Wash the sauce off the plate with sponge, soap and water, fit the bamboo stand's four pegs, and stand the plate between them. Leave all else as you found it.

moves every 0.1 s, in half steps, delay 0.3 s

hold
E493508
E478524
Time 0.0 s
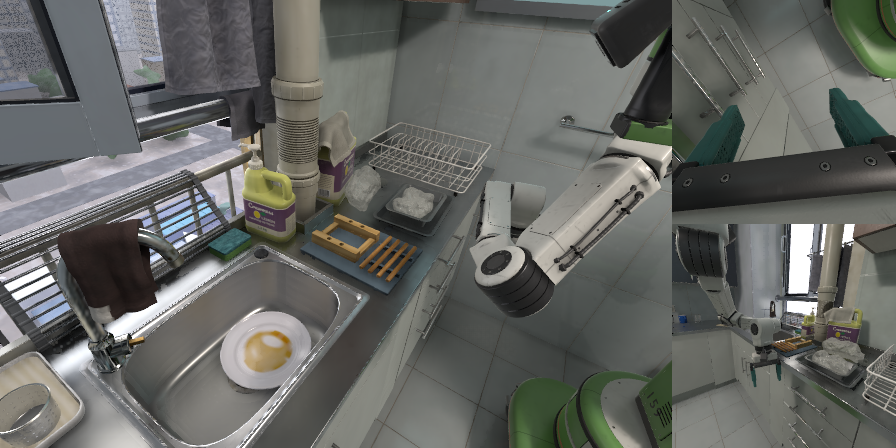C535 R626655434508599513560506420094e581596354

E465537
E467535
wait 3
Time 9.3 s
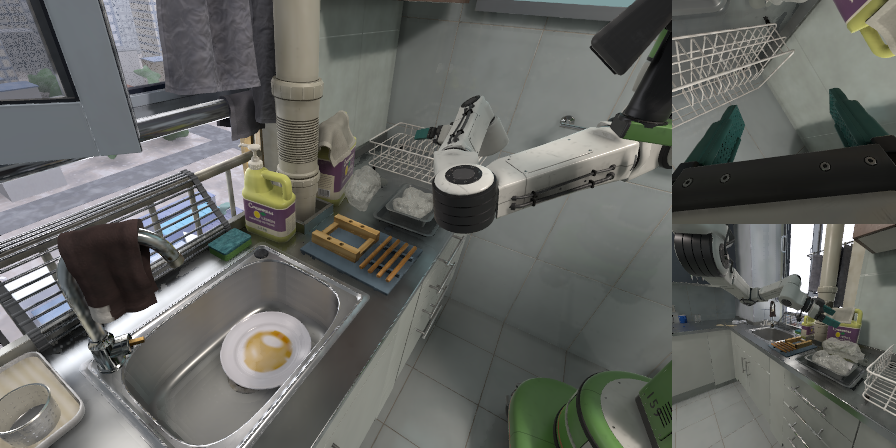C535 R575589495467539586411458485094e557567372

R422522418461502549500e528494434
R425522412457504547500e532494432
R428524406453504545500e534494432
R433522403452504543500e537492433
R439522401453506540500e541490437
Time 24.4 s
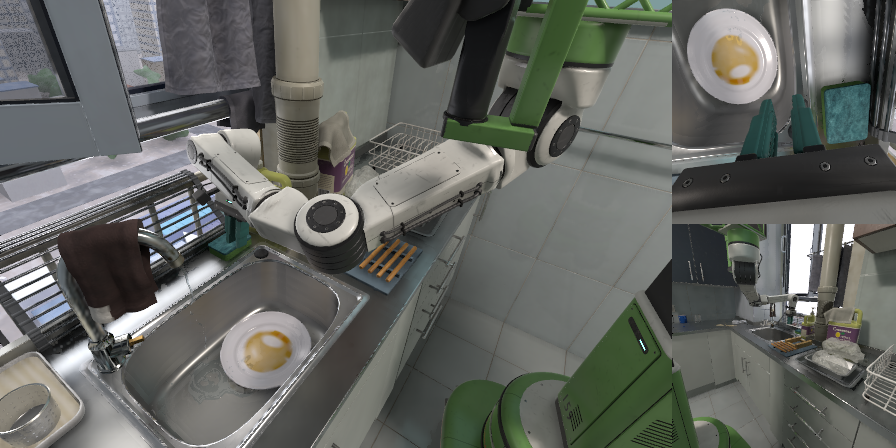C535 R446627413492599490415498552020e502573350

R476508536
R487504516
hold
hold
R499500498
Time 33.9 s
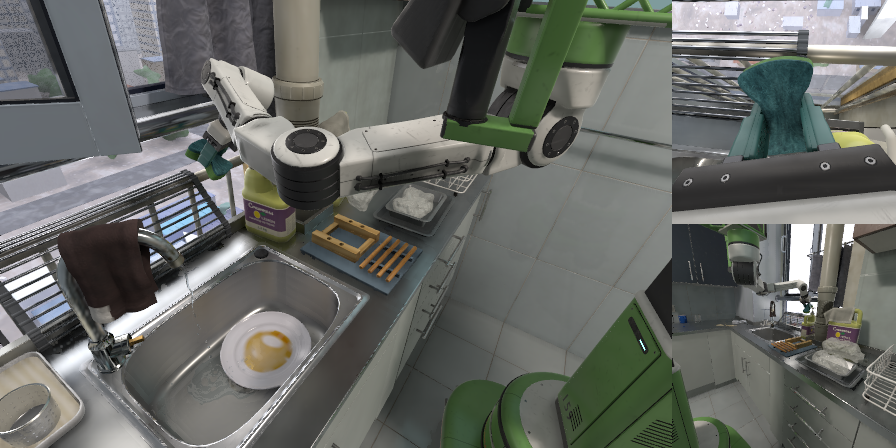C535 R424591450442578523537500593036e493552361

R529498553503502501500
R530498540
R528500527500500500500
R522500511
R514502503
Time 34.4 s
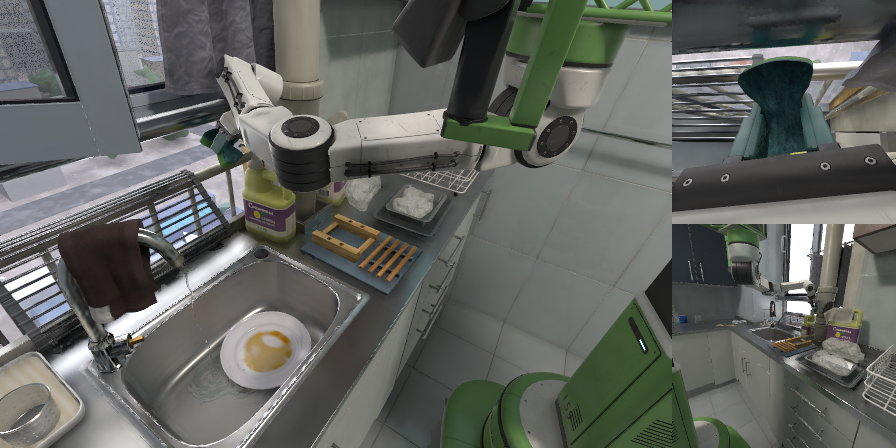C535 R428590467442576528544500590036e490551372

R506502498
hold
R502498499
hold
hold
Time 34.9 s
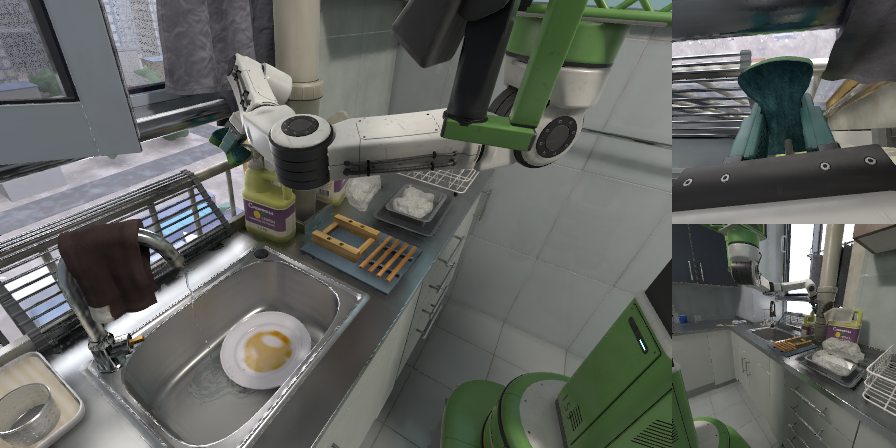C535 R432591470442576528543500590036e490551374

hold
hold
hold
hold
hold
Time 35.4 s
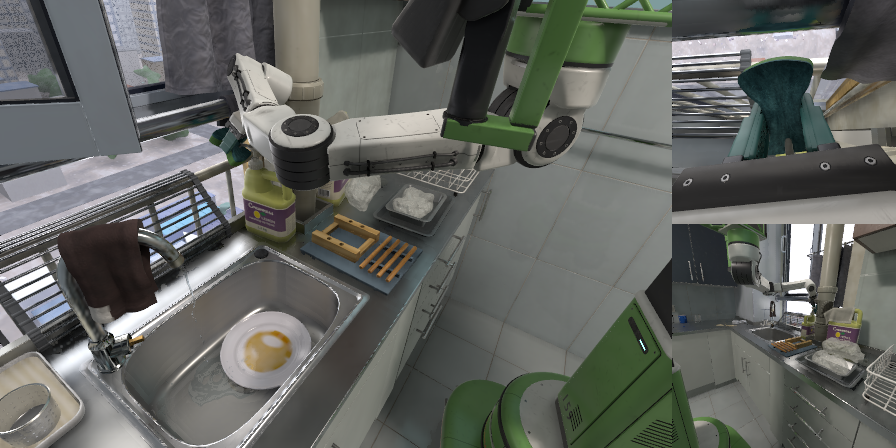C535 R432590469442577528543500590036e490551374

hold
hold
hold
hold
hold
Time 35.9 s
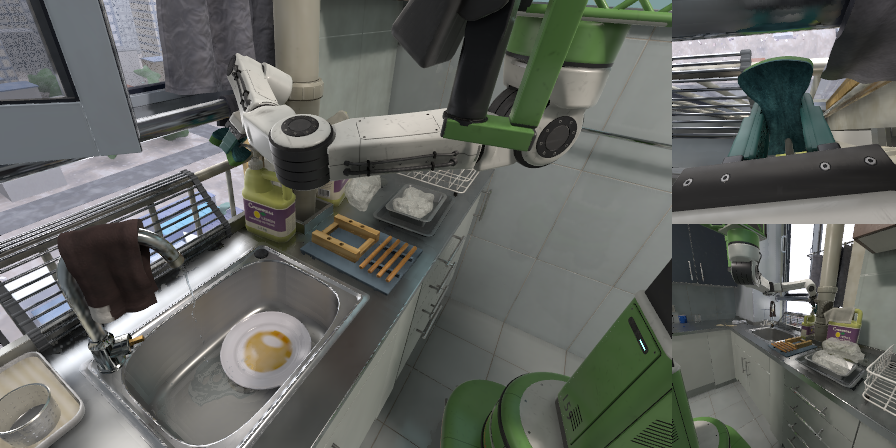C535 R432590469442577528543500590036e490551374

hold
hold
hold
hold
hold
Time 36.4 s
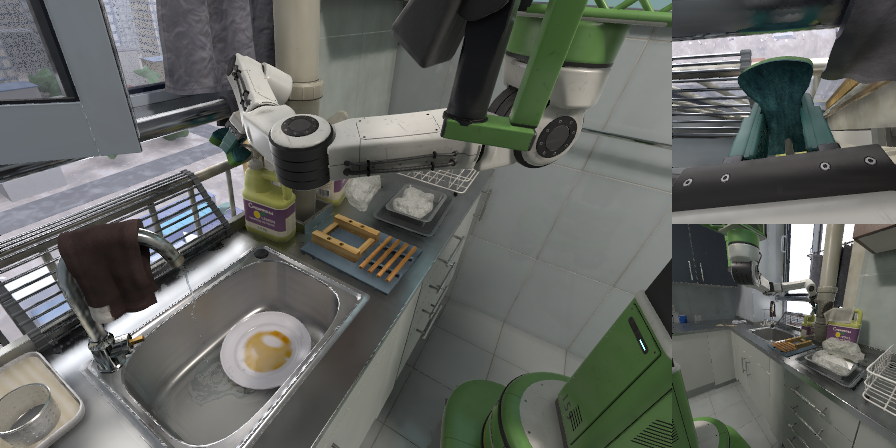C535 R432590469442577528543500590036e490551374

hold
hold
hold
hold
hold
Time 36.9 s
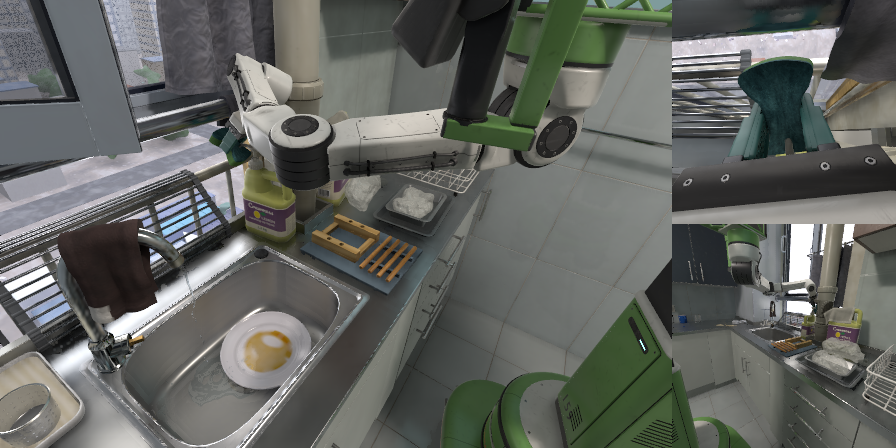C535 R432590469442577528543500590036e490551374

hold
hold
hold
hold
hold
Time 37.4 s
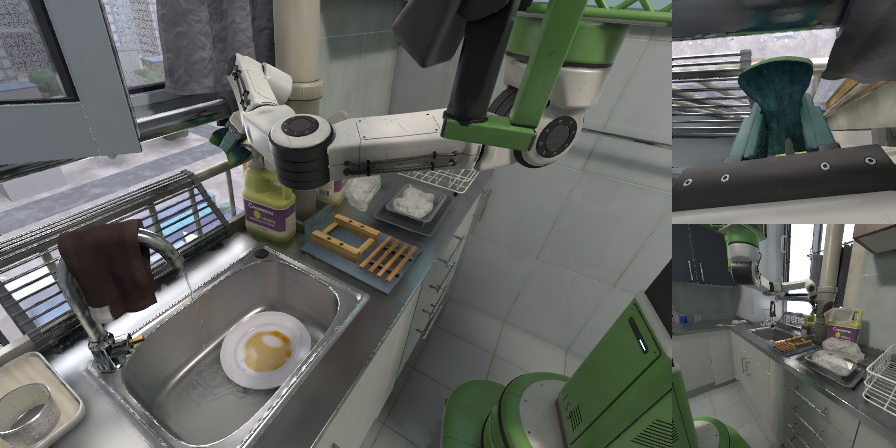C535 R432590469442577528543500590036e490551374

hold
hold
hold
hold
hold
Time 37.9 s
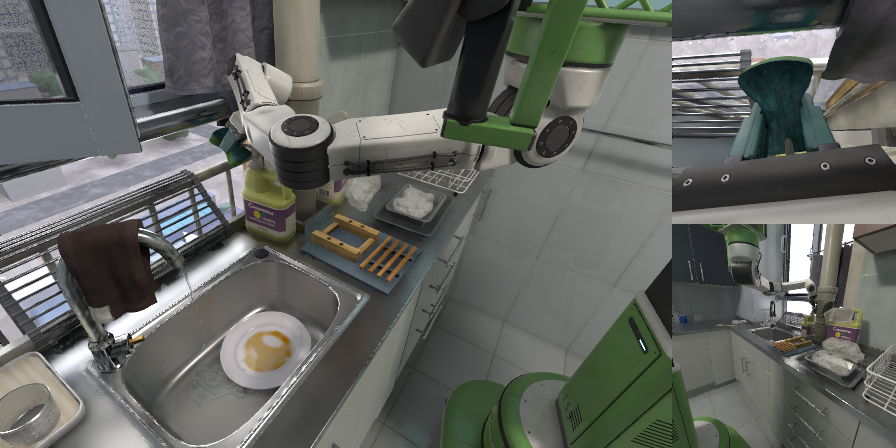C535 R432590469442577528543500590036e490551374

hold
hold
hold
hold
hold
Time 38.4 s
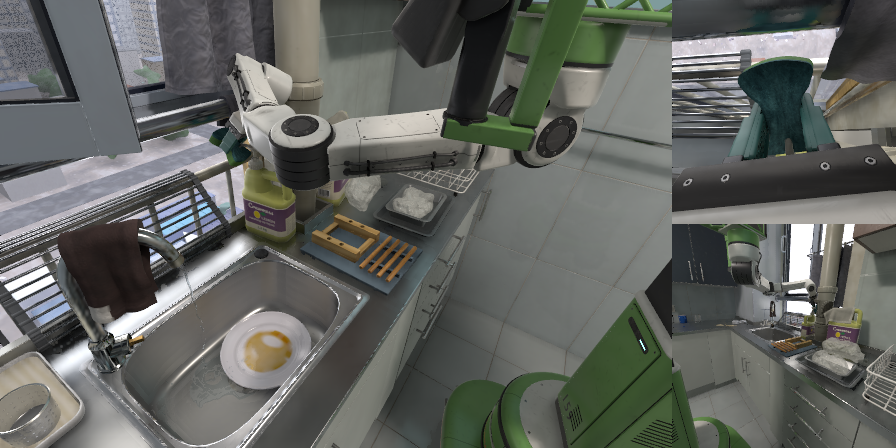C535 R432590469442577528543500590036e490551374

hold
hold
hold
R498510501
R498522504
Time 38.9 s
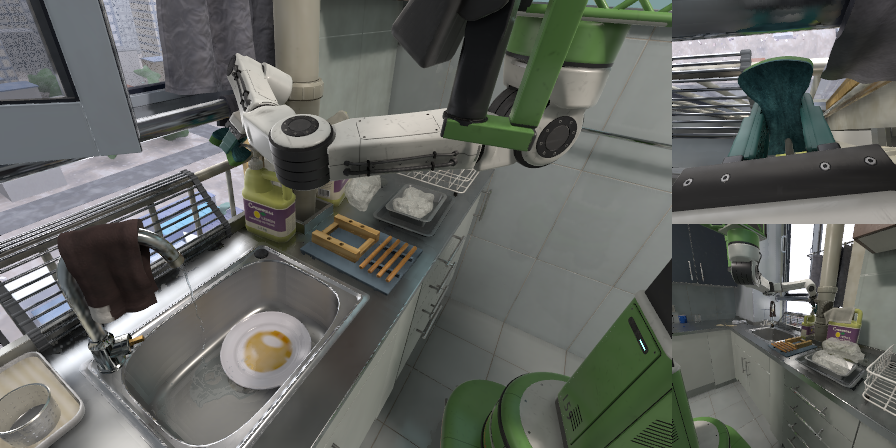C535 R432590469442577528543500590036e490551374

R498530504
R499532503
R500528500
R500530500
R500532500
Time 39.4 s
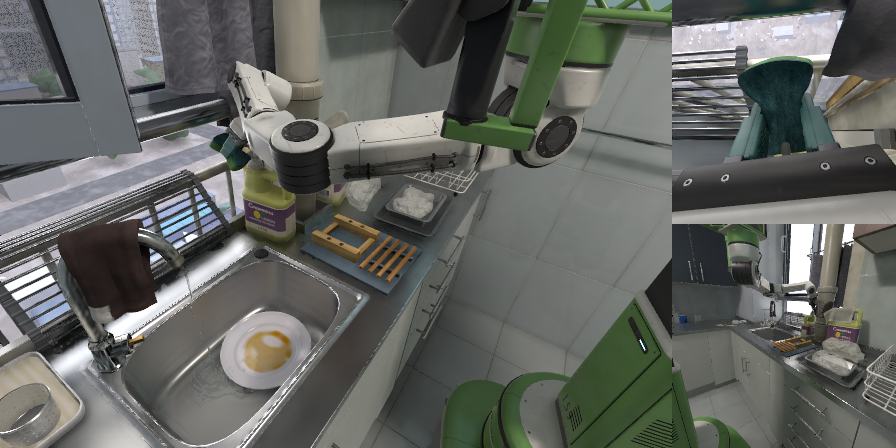C535 R432595470442577528543500590036e490553375

R500530500
R498524501
R498520501
hold
hold
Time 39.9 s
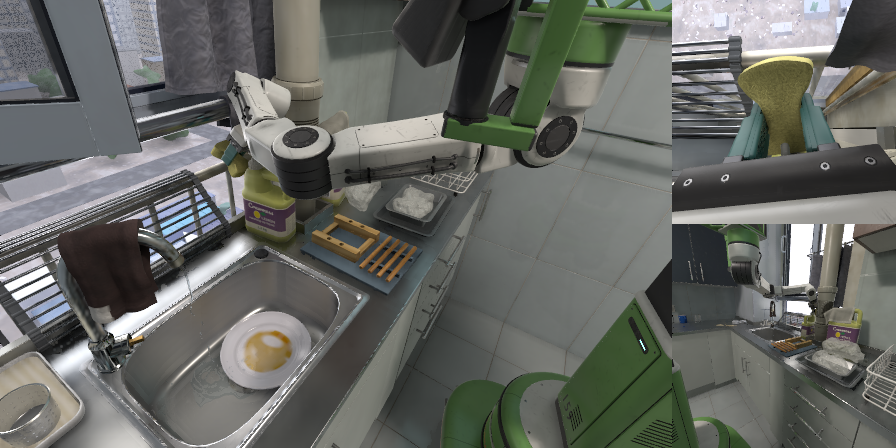C535 R432600470444578527543500590036e491556375

hold
hold
hold
hold
hold
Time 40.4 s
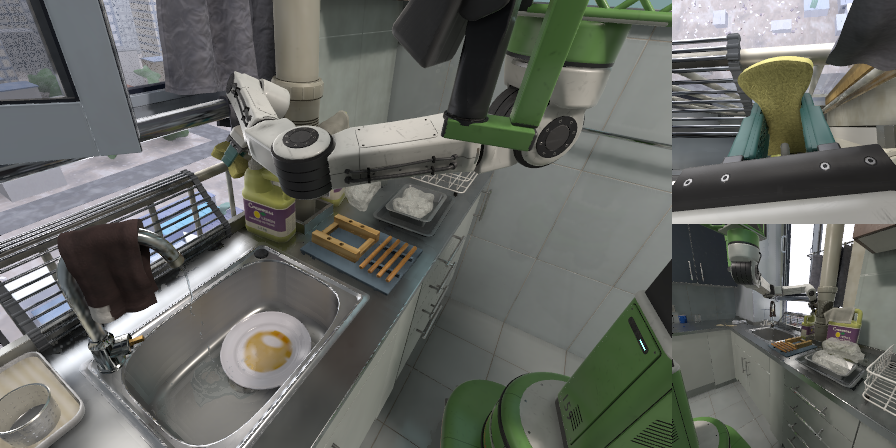C535 R432600470444579527543500590036e491556375

R498500501
R497488499
R496474501
R493468497e497478492
R481470486e498478487
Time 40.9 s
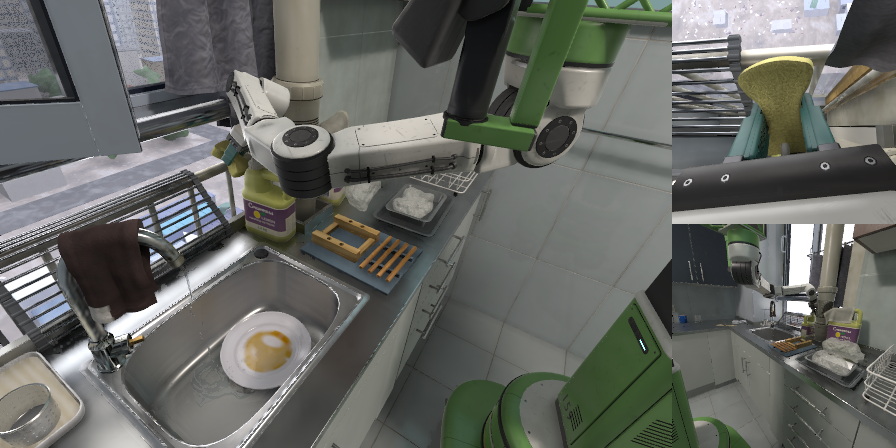C535 R432599470444579527543500590036e491556375

R471478471e501488477
R465490449e506500462
R467502430
R473508421501500502500
R490512422
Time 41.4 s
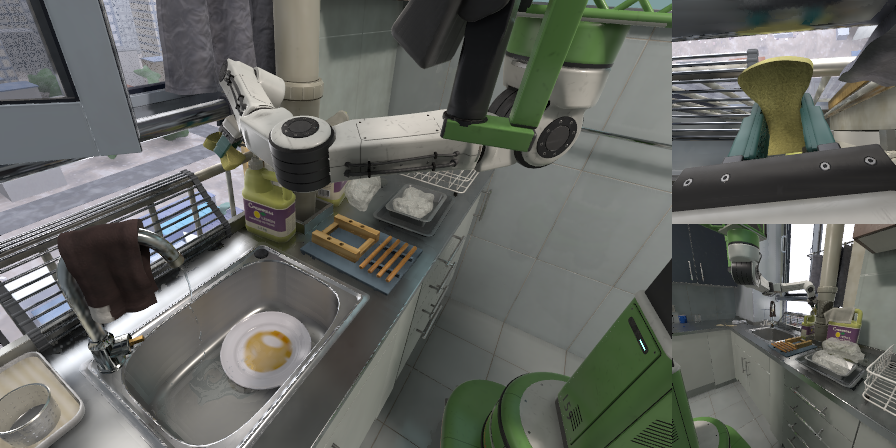C535 R428592466442577528543500590036e490552373

R527520419
R562528414
R583532412
R590534415
R591534416
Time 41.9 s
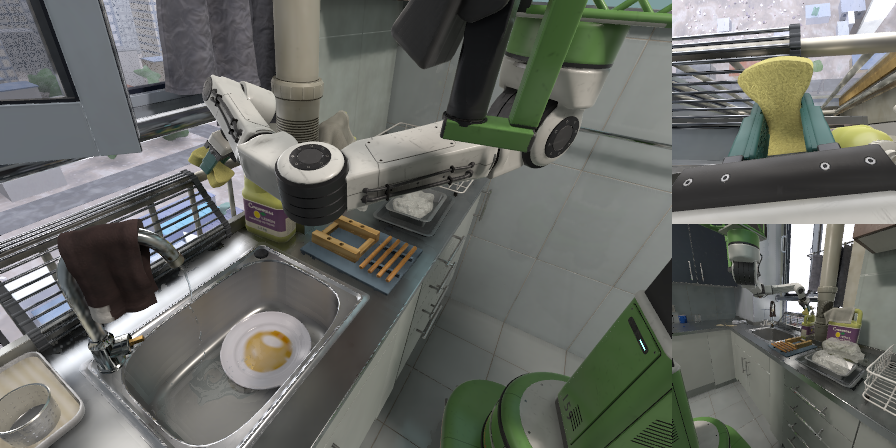C535 R427596445442576528543500590036e495555356

R586534420
R572538422500494500500
R556544423500484500500
R521552432498470501500
R487560441498458501500
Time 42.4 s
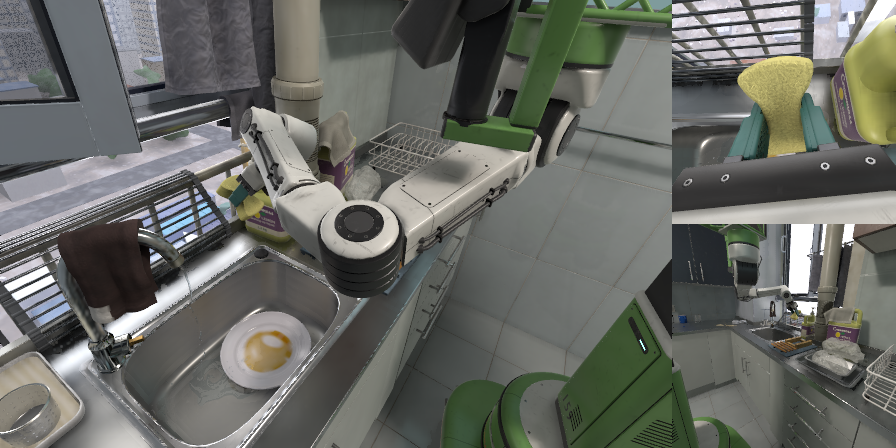C535 R450605423441576528543500590036e511563330

R467568445499450503500
R463570443498444504500
R463570443498442504500
R463570443499444506500
R466568443499446506500
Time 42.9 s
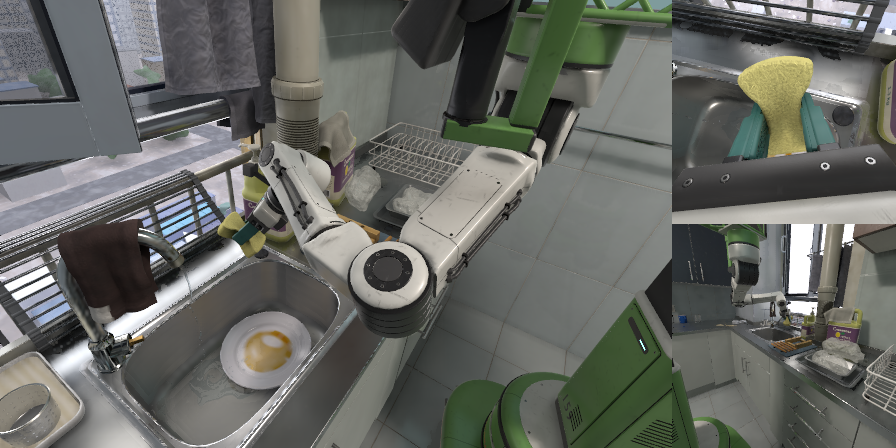C535 R450620405434575507510501599036e521574324

R467566445498446504500
R467566445498446504500
R469568444499448506500
R475570442499458503500
R479566441499472503500
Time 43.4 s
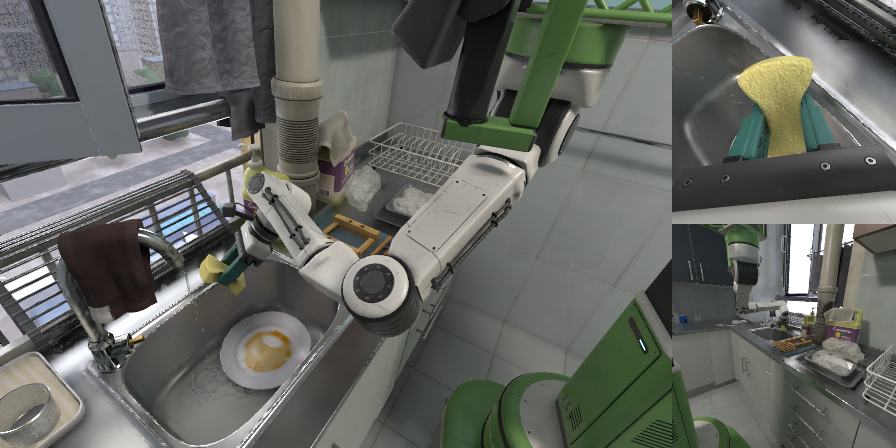C535 R441638391436572472461501592036e521587334

R494554441
R511540442500496500500
R531522435
R546508432
R555500428
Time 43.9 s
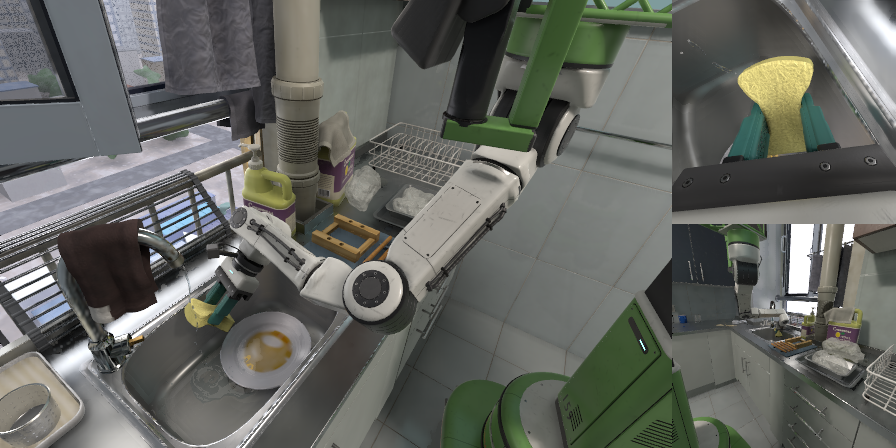C535 R437655375444570456438500578036e522595340

R558500436502502499500
R558506475506506491500
R557512517510510483500
R550516546514514478500
R542514551515514480500
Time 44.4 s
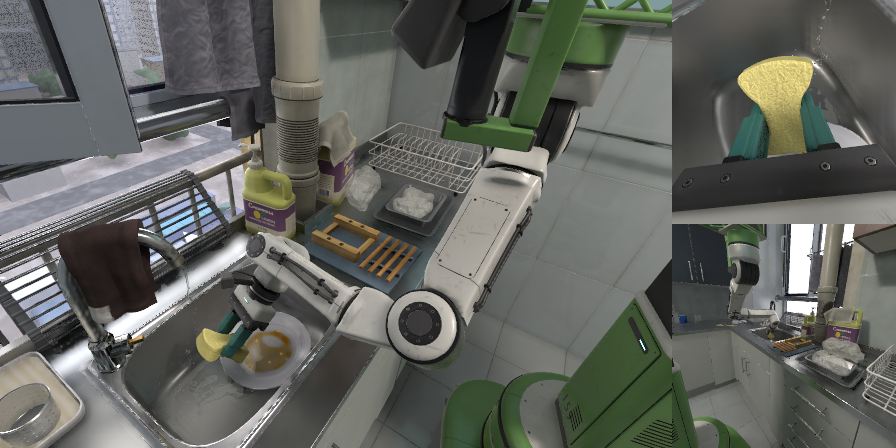C535 R450657358445571457439500579036e537595326

R524508535510508486500
hold
R499500503
hold
hold
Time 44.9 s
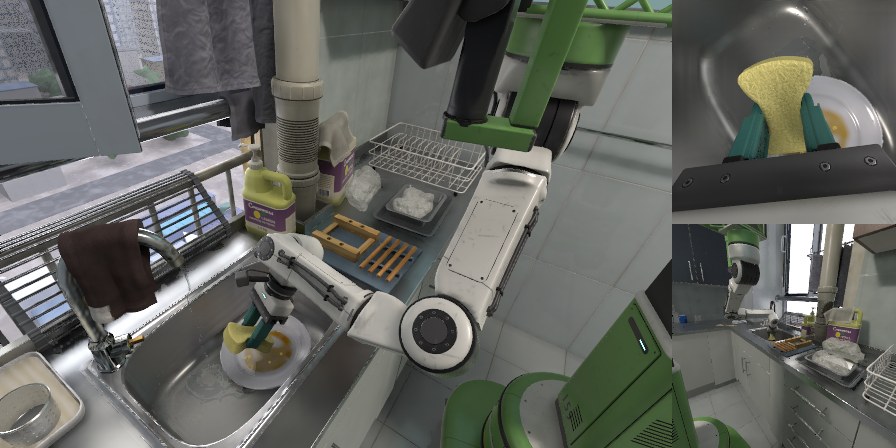C535 R460660368453583470446500584036e541595323

hold
hold
hold
hold
hold
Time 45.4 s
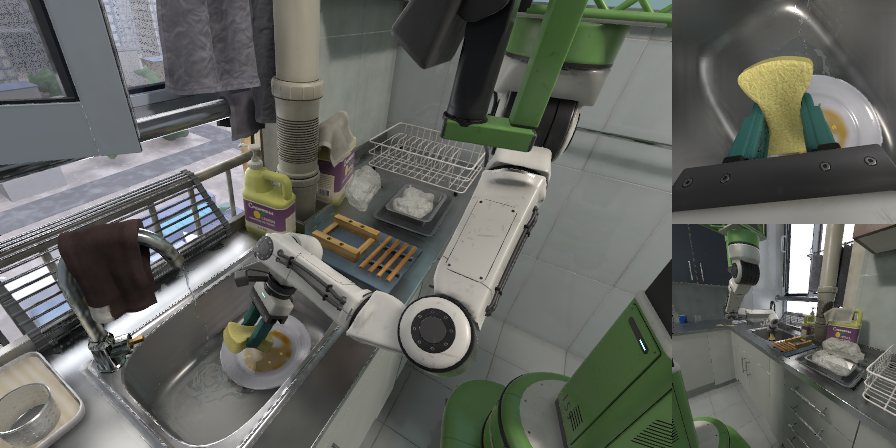C535 R460660368453583470446500584036e540595323

hold
hold
hold
hold
hold
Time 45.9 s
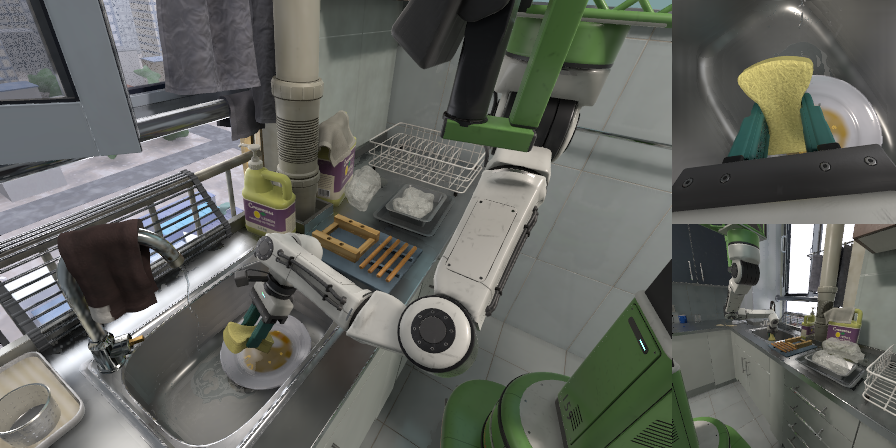C535 R460660368453583470446500584036e540595323

hold
R504514509503506491500e499506506
R506532520510512479500
R507548532515516465500
R510558539520520458500
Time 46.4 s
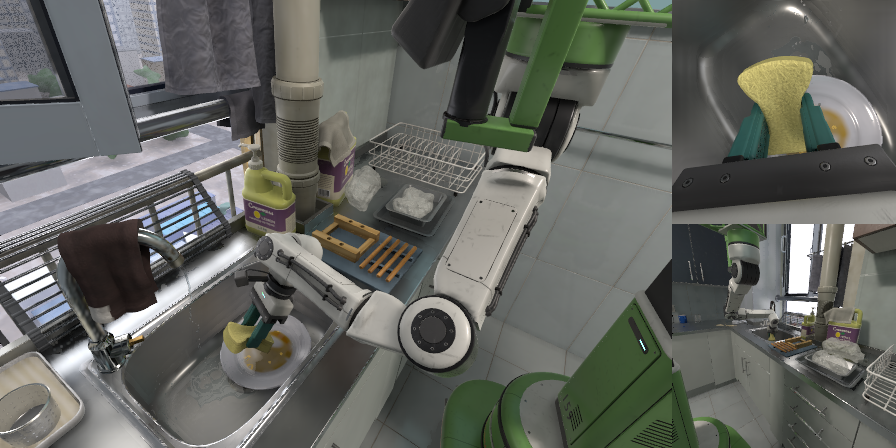C535 R460661368453583470447500585036e540595323

R512562543523524455500
R513560540521522457500
R516558530517520462500
R517554518515516468500
R519548492509508482500
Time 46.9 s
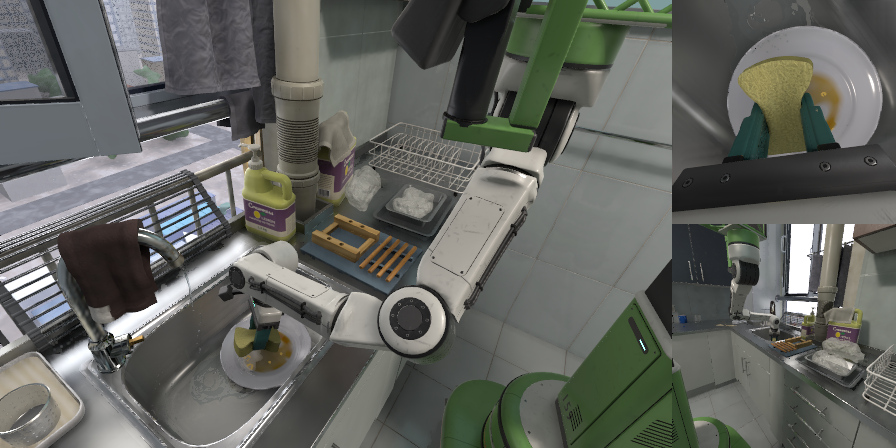C535 R462675377481598490463502593036e534596329

R519544475
R513538469
R499530477
R478518500
R462510526
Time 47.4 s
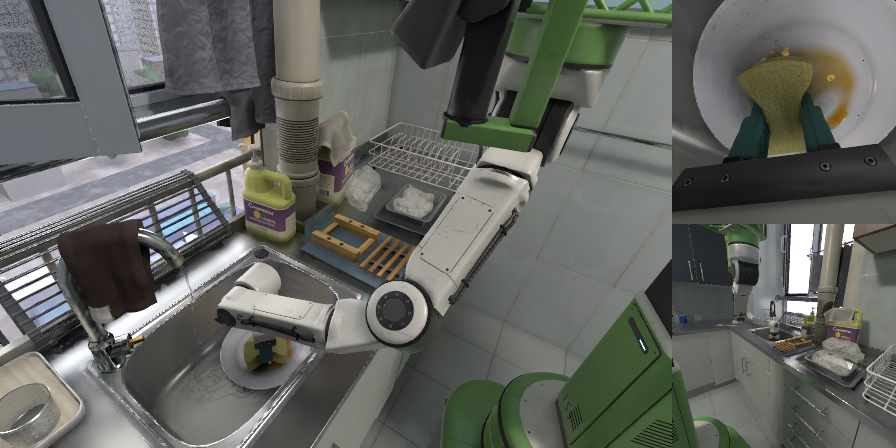C535 R466688377500600500471500596036e531599335

R464506551
R481504564
R508504565
R530506555
R549504525
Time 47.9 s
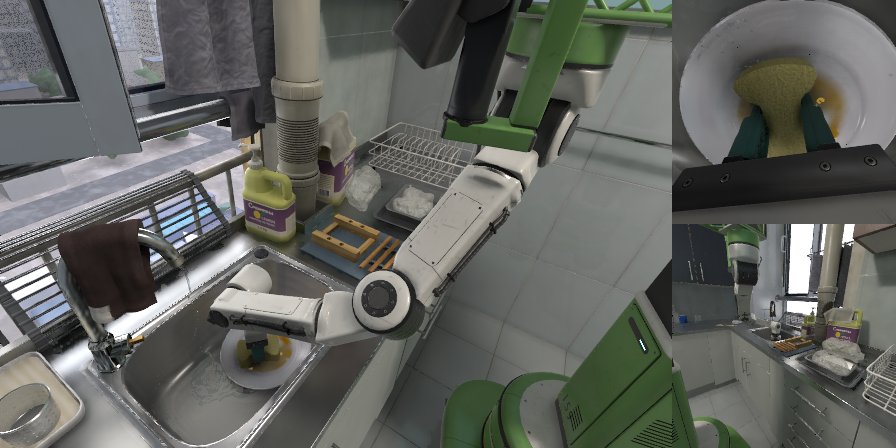C535 R460691381500600500471500596036e526600341

R556504491
R548504460
R531504443
R505504433
R483504439
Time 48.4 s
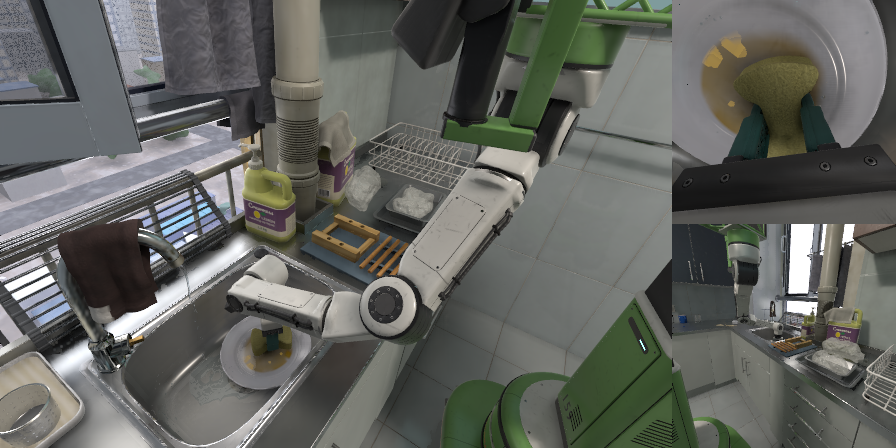C535 R469691388499600500471500596036e530602341

R459504465499492498500
R447504497500484500500
R450504529498482501500
R463504552498480501500e455494548
R483504565498480501500
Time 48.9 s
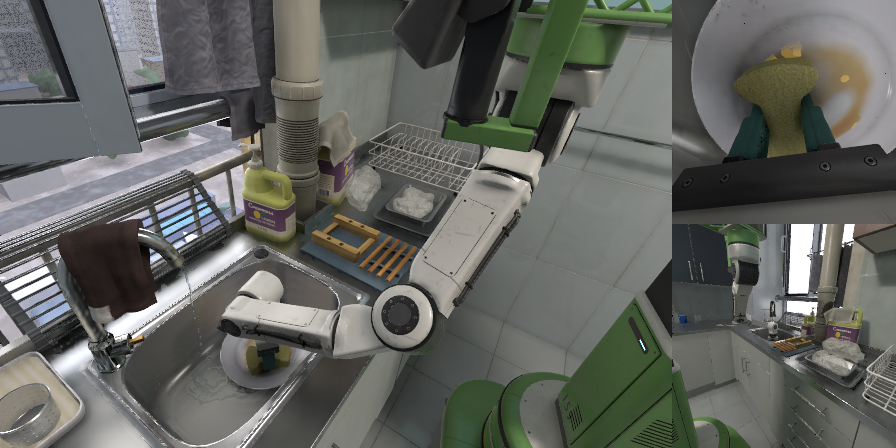C535 R466691376500600501468500595036e533601335

R505502564500478500500
R533504545501478502500
R551504518501476502500
R558504485500478500500
R552504460499480498500
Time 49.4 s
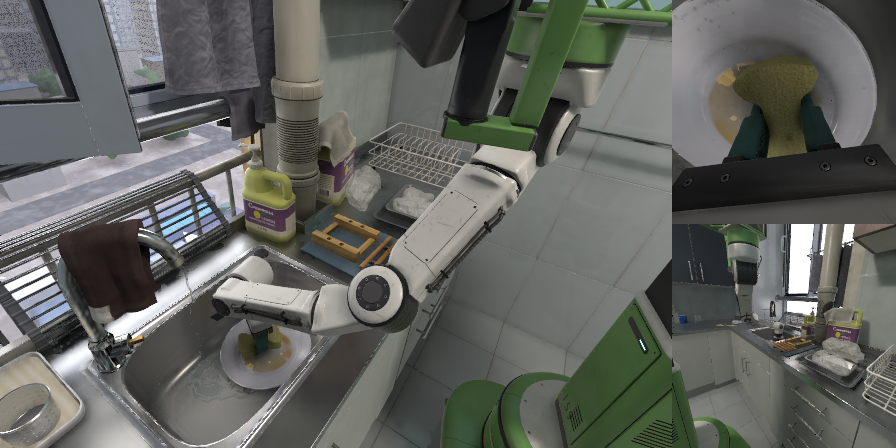C535 R461691388500600500451500587036e525601345

R533504441499478498500
R510504437500476500500
R479504451500476500500
R450504473499476498500
R438504506499476498500
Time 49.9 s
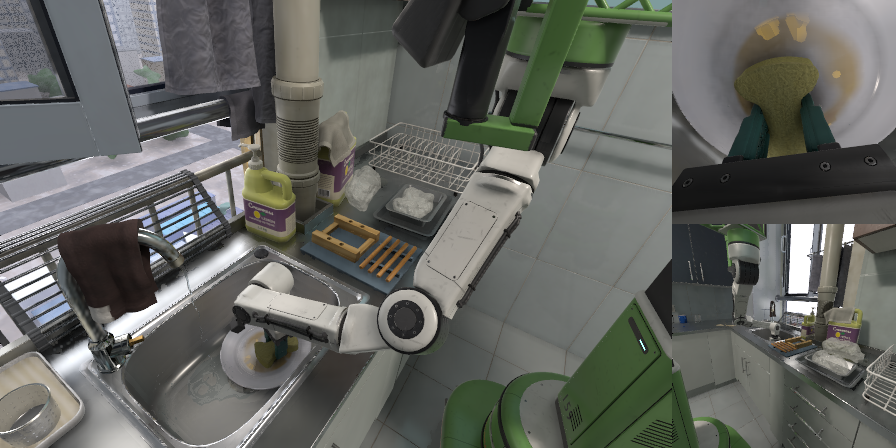C535 R472691381499600500435499576036e536605337

R441502531498478501500
R460502551498480501500
R481504561498478501500
R515504550499476503500
R544504533501476502500e529518490
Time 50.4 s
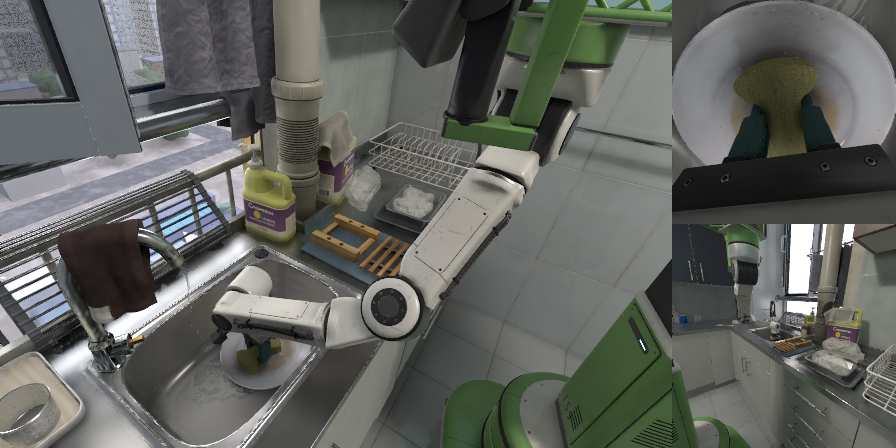C535 R460691380500600500421500561036e530603342

R562504506500478500500
R564504483500480500500
R553504461500480500500
R534504448499478498500
R498504448499476498500
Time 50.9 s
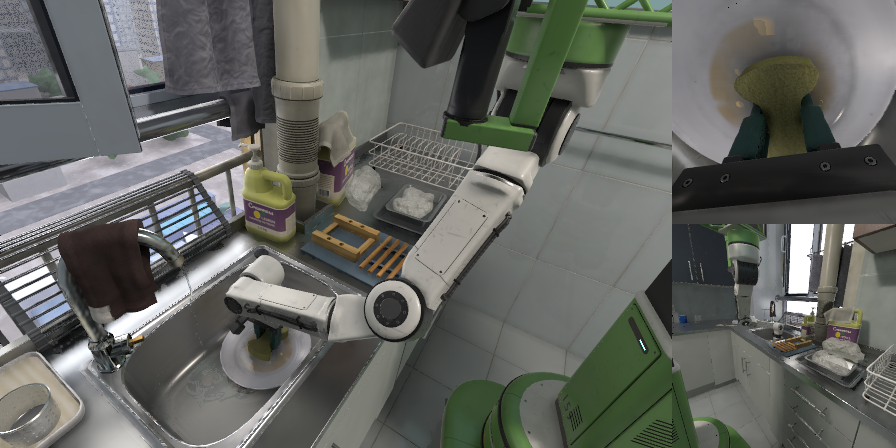C535 R468691388499600500410499544036e532606344

R466504458499476498500
R442504479499478498500
R433504502500480500500
R440504526498478501500
R457502544498476501500
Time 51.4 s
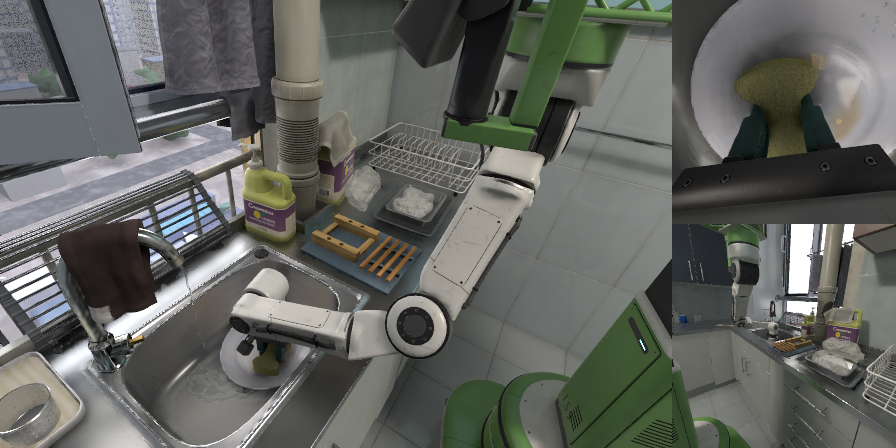C535 R469691377500600500403500525036e540608339

R492502552499476503500
R525504548499478503500
R552504534500482500500
R565504514500488500500
R564504488500492500500e559520469
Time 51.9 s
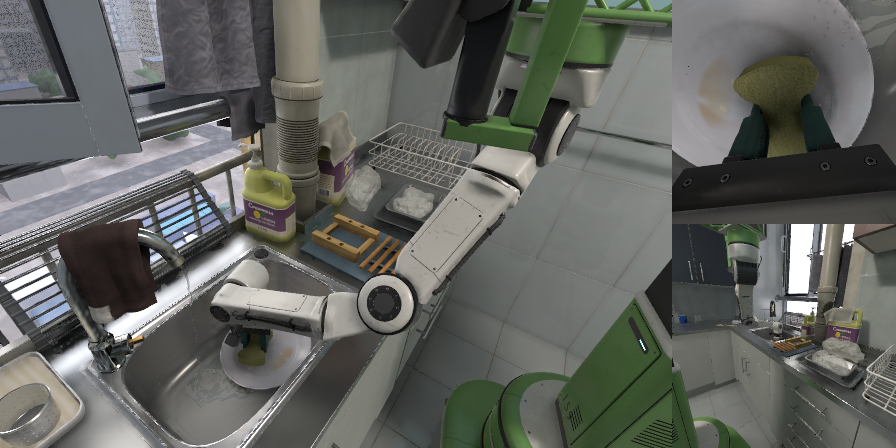C535 R460691385500600500400500505036e529606348

R552504467
R522504451
R490504446
R459504458
R441504477
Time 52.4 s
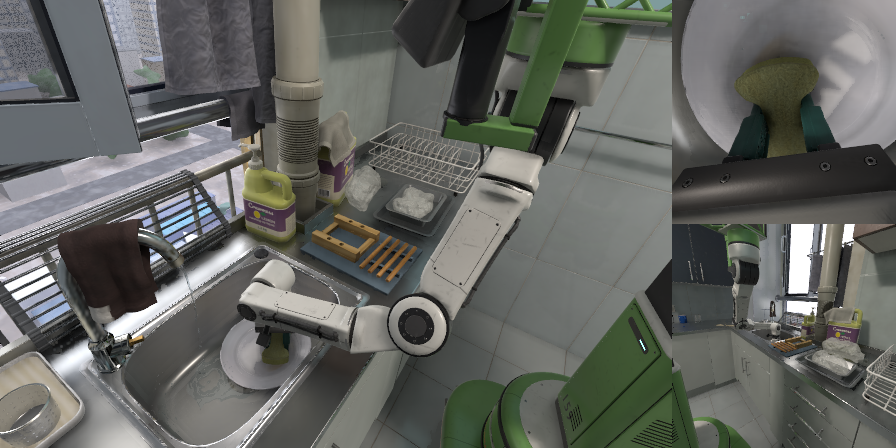C535 R473691384499600500400499497036e542611343

R433502502
R441502523
R467504544
R497504556
R530504547
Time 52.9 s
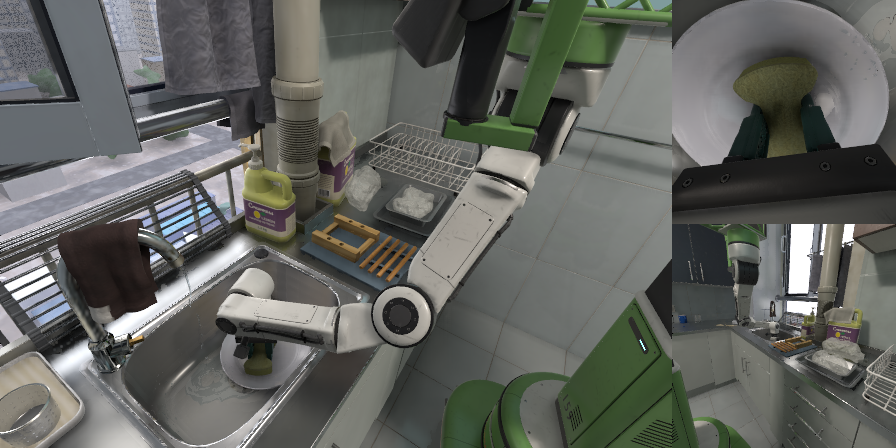C535 R461691378501600500400501497036e534607344

R556504532
R568504507e554522473
R567504488
R551504475
R532504473
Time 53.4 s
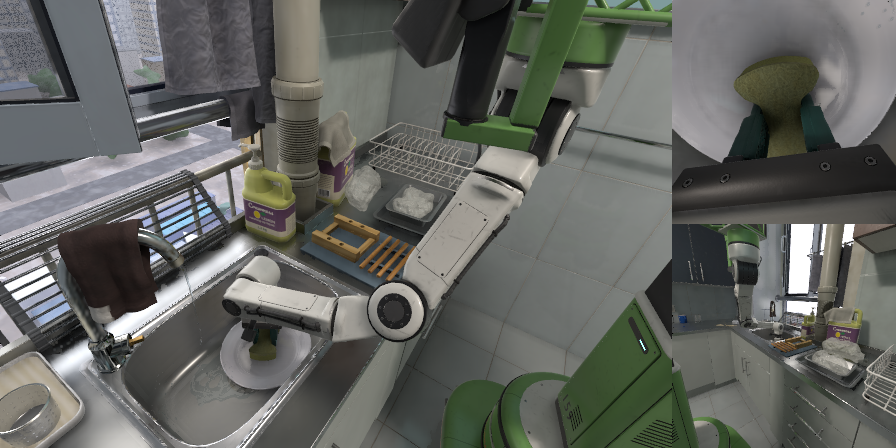C535 R466691388499600500400499497036e533609347

R517504479
hold
hold
hold
hold
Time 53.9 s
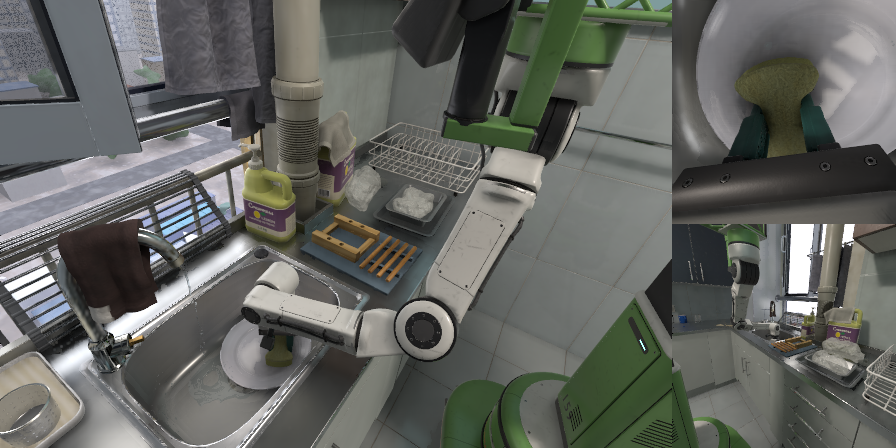C535 R475691383499600501400499497036e544612341

hold
hold
hold
hold
hold
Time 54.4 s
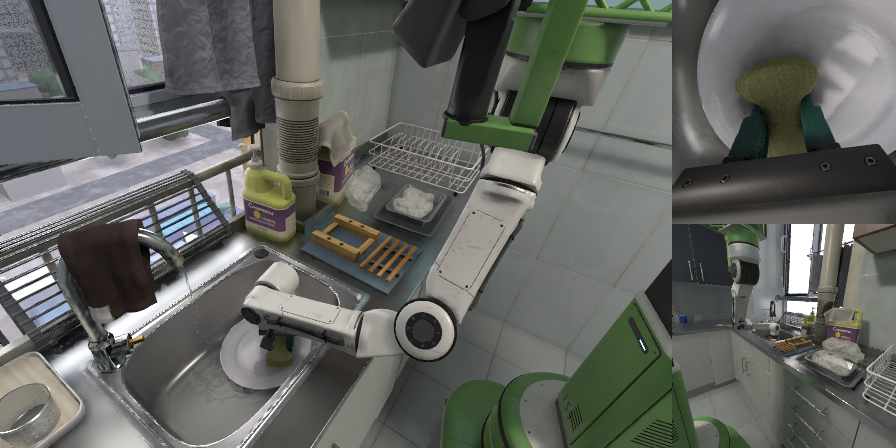C535 R475691383499600501400499497036e544612341

hold
hold
hold
hold
hold
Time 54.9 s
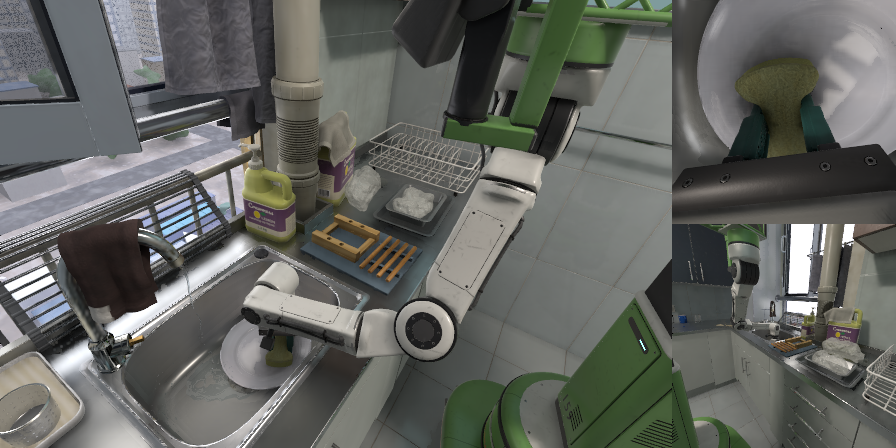C535 R475691383499600501400499497036e544612341

hold
hold
hold
hold
hold
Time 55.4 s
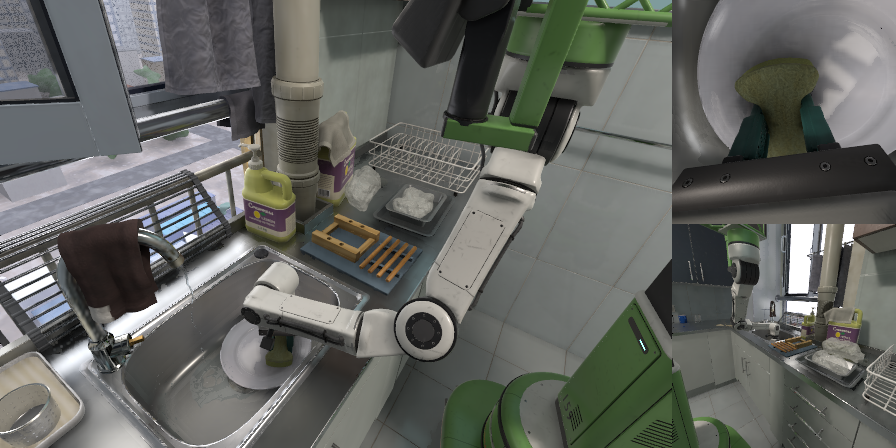C535 R475691383499600501400499497036e544612341

hold
hold
hold
hold
hold
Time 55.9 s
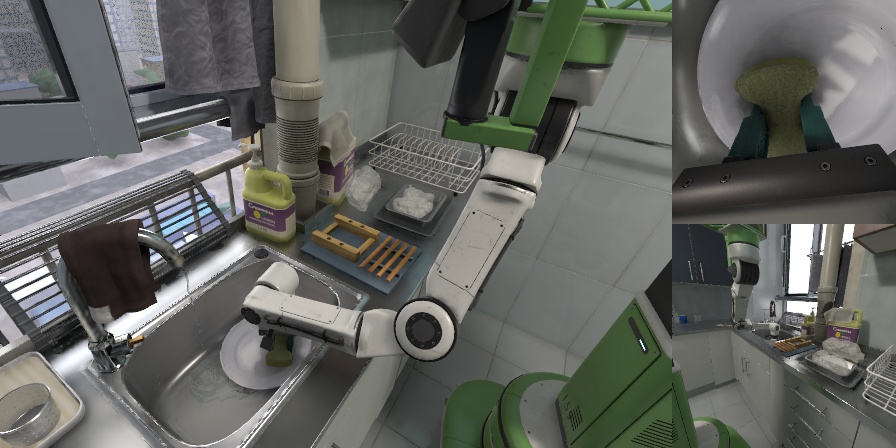C535 R475691383499600501400499497036e544612341

hold
hold
hold
hold
hold
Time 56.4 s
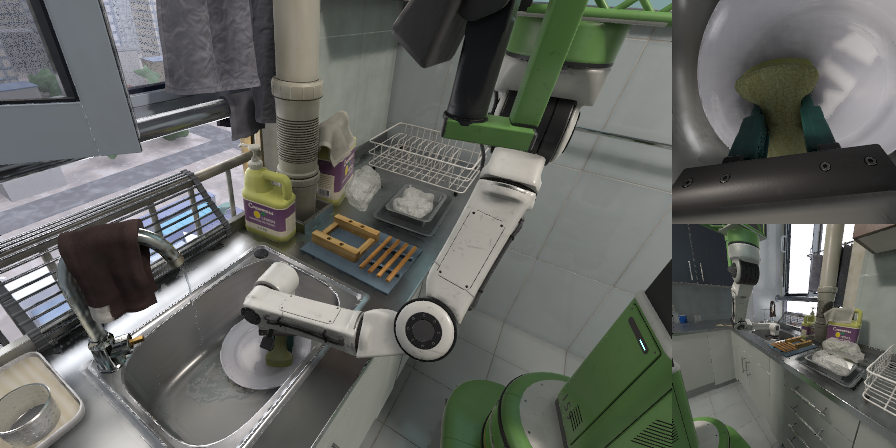C535 R475691383499600501400499497036e544612341

hold
hold
hold
hold
hold
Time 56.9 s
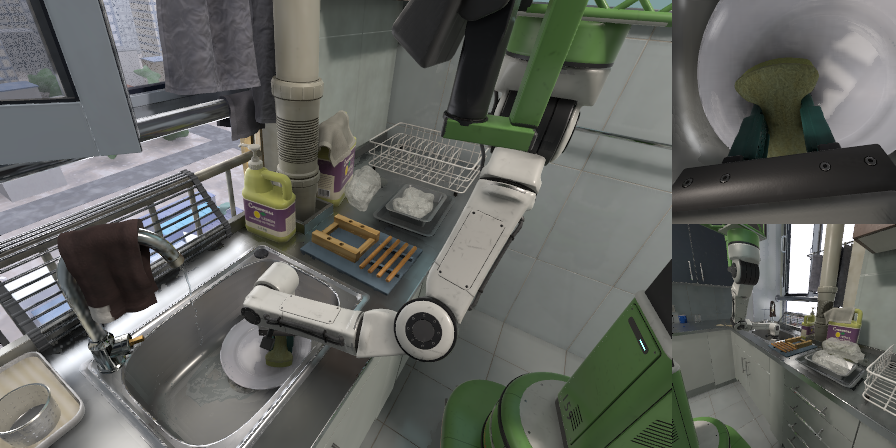C535 R475691383499600501400499497036e544612341

hold
hold
hold
hold
hold
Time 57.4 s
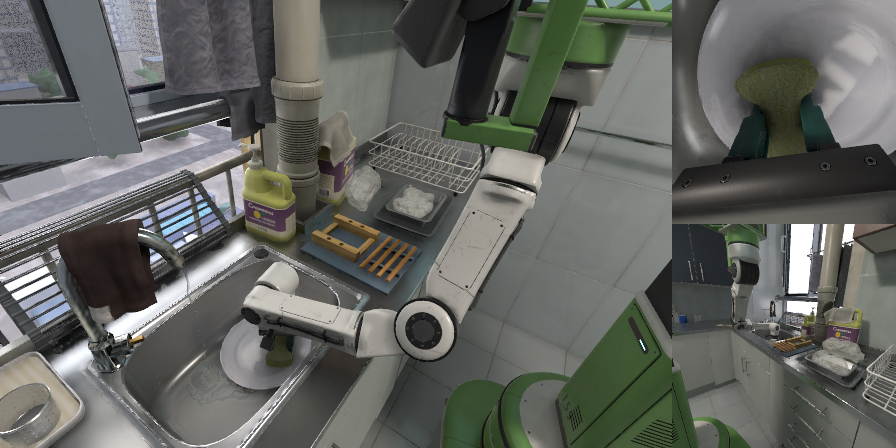C535 R475691383499600501400499497036e544612341

hold
hold
hold
hold
R502494496
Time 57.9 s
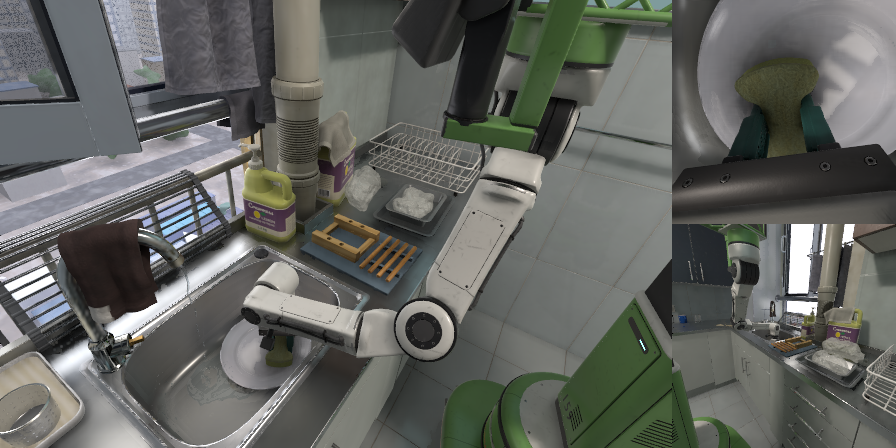C535 R475691383499600501400499497036e544612341

R502482496
R499462498500504500500
R496444501500508500500
R491432501500518500500
R483426504500530500500
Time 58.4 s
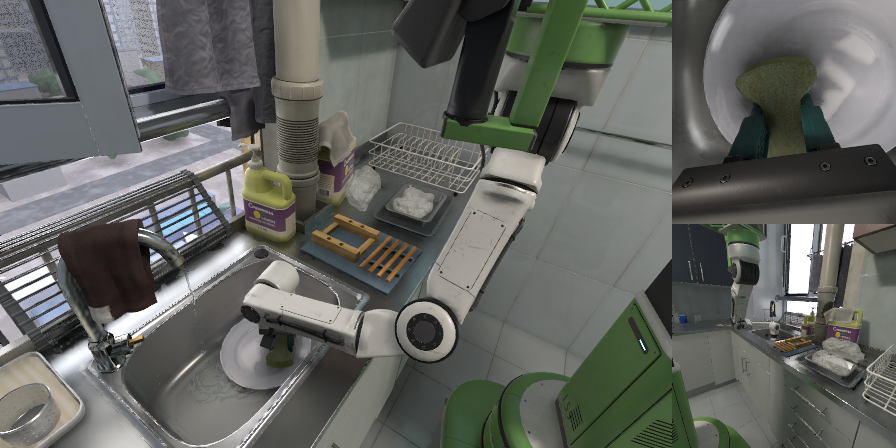C535 R475689383500600500400500498036e544611340

R477420509500546500500
R475416512500554500500
R477406520500554500500
R480398528500550500500
R482390537500544500500
